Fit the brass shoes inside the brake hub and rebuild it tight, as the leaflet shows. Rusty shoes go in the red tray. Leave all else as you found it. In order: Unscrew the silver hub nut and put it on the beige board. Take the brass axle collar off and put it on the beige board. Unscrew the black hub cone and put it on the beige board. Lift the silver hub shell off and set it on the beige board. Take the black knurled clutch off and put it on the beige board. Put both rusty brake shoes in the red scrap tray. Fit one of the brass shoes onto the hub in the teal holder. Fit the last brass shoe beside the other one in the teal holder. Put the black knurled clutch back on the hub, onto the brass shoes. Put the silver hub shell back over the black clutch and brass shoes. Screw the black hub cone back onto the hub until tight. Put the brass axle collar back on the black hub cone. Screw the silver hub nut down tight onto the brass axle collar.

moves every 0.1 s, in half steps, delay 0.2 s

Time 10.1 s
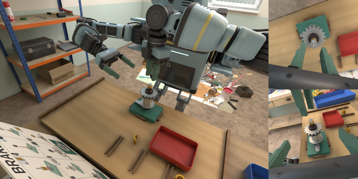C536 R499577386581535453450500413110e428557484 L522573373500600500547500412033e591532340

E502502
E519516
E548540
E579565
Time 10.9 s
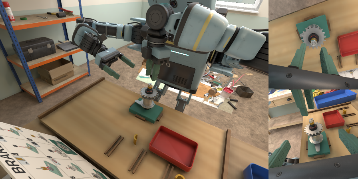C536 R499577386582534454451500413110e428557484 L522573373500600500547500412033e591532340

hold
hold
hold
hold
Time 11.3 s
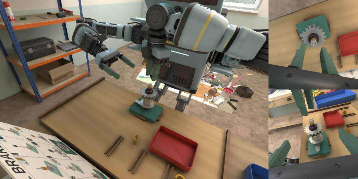C536 R499577386582534454451500413110e428557484 L522573373500600500547500412033e591532340

hold
L500502500
L500516500500498500500
L501530497500496500500
L501534497
L502530499
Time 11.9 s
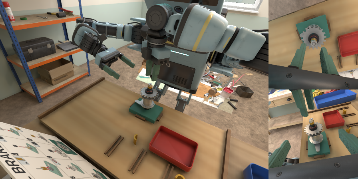C536 R499577386582534454451500413110e428557484 L522576373500600500548500412033e591534340

L500524500
L500518500
L500512500
hold
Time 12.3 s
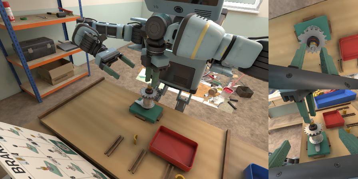C536 R499577386582534454451500413110e428557484 L522581372500600500548500413033e591537339

hold
hold
L500500500502500499468
hold
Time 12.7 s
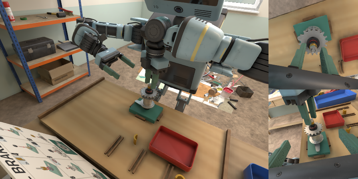C536 R499577386582534454451500413110e428557484 L522583372500600500548500413033e591537339

L500500500500500500500
hold
L500498500500476500500
L500498500499434498500e503482505
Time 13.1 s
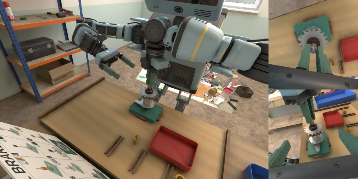C536 R499577386582534454451500413110e428557484 L522583372500600501548500413014e591537338

L500498500499404498500
L500498500497396499500
L500498500497394499500e506468510
L500498500499394498500
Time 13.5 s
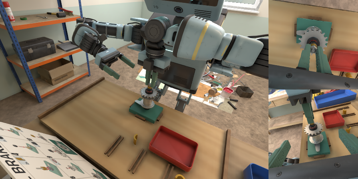C536 R499577386582534454451500413110e428557484 L522583372500600500590500456014e592534339

L500498500499394498500
L500498500499394498500e505472511
L500498500499394498500
L500498500499394498500
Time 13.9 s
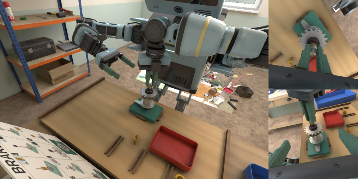C536 R499577386582534454451500413110e428557484 L522583372500600501594500533014e593528342

L500498500499394498500e505468516
L500498500499394498500
L500498500499396498500
L500498500499396498500e503466520
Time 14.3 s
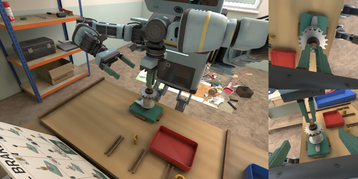C536 R499577386582534454451500413110e428558484 L522582372500600501543500590014e594521345

L500498500499394498500
L500496500499394498500
L500496500499396498500e500466526
L500496500499398498500
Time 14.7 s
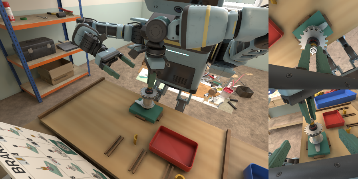C536 R499577386582534454451500413110e428557484 L522582372500600501467499594014e595515349

L500496500499398498500e498486513
L500496500499400498500e498500501
L500496500499400498500e499502498
L500496500499400498500e499502498
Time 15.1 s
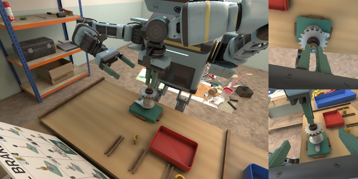C536 R499577386582534454451500413110e428558484 L522582372500600500411499546014e595511352

L500496500499400498500e499502498
L500496500499398498500e499498503
L500496500499408498500
L500496500501446497500
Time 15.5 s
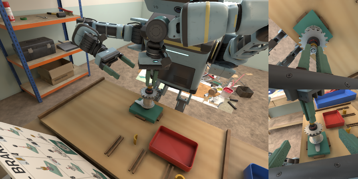C536 R499577386582534454451500413110e428558484 L522582372500600500404500473014e595511351

L500496500501482497500
L500496500500496500500
hold
hold
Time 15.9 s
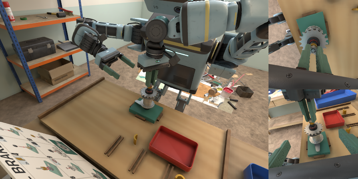C536 R499577386582534454451500413110e428558484 L522582372500600501413500450014e595510353

L500496500500502500511
hold
L500496500500500500500
hold
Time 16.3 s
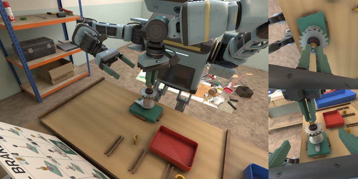C536 R499577386582534454451500413110e428558484 L522582372500600501413500451025e595510353

L500502500500510500500e499510491
L500502500500550500500e497550462
L500502500500588500500e496568451
L501502497501604502500
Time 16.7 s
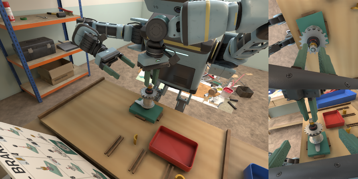C536 R499576386582534454451500413110e428557484 L522582373500600500407500465025e595514349

L500500500501608502500
L501500502501608502500
L500500500501608502500
R500500500 L500500500500608500500
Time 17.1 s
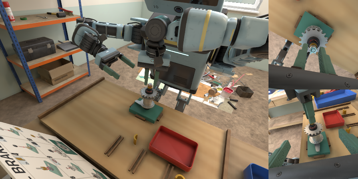C536 R499577386582534454451500413110e428557484 L522582372500600500409500541025e594524343

L500500500500608500500e495522492
L500500500501606502500
L500500500501604502500e497514495
L500502500500604500500
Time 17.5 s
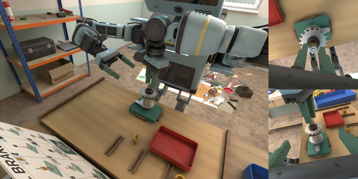C536 R499577386582534454451500413110e428557484 L522582372500600500466500594025e593530341

L500500500501606502500e497516495
L500500500503608501500
L500500500501608502500
L498502501501608502500
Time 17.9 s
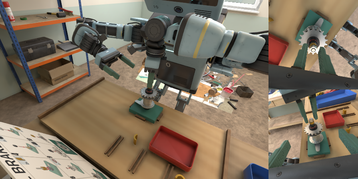C536 R499577386582534454451500413110e428558484 L523582372500600501543499590025e592534339

L500500500500608500500e492522495
L500500500500608500500
L500500500501608502500
L500500500501608502500e493520497
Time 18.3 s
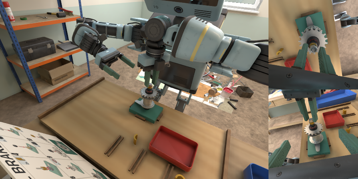C536 R499577386582534454451500413110e428557484 L522582372500600500595500531025e591539338

L500500500501608502500
L500500500500608500500
L500500500500608500500e500500500
L500500500500608500500e504484502
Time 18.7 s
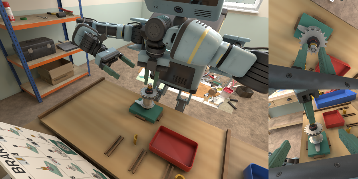C536 R499577386582534454451500413110e428557484 L522582372500600500588500453025e589544337

L500500500501608502500
L500500500503608501500
L500502500502600499500
L500500500500562500500e497508499
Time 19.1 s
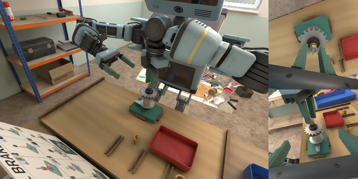C536 R499577386582534454451500413110e428557484 L522582372500600501527501404025e589545337

L500500500500522500500
L500500500500504500500
L500500500
L500500500500500500475
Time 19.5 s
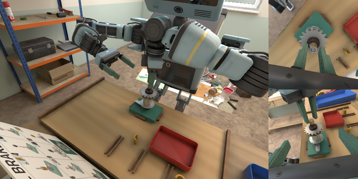C536 R499577386582534454451500413110e428558484 L522582372500600501499501400025e589546337

hold
hold
hold
L500500500500492500500e506486501
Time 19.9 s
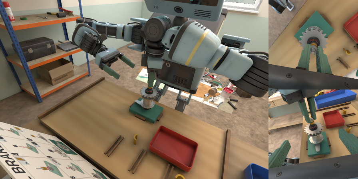C536 R499577386582534454451500413110e428558484 L522582372500600501499501400015e589546337

L500500500500454500500e510462505
L500500500499414498500
L500500500497396499500
L502500499497394499500e506474506
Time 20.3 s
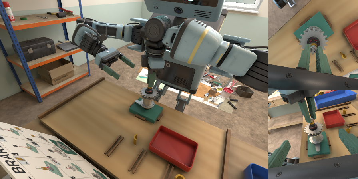C536 R499576386582534454451500413110e428557484 L522582372500600501532501405014e590540338

L502500499499392498500
L502500499499392498500
L500500500499392498500e505472508
L500500500499392498500
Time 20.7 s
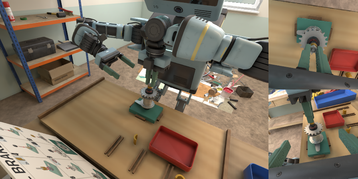C536 R498577386582534454451500413110e428557484 L522582372500600501590500457014e592536339

L502500499499394498500
L502500499499396498500
L502500499499396498500
L502500499498394497500
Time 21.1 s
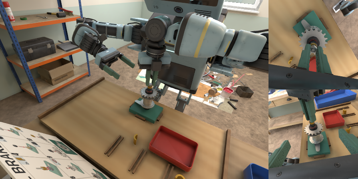C536 R498577386582534454451500413110e428558484 L522582372499600501594500533014e593530340

L502500499498392497500
L502500499499392498500
L502500499499392498500
L502500499499392498500
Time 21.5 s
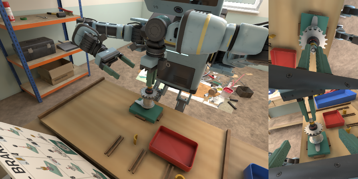C536 R498577386582534454451500413110e428558484 L522582372500600501542500591014e594526342

L502500499499392498500e503464520
L501500497499392498500
L501500497498392497500
L501500497498392497500
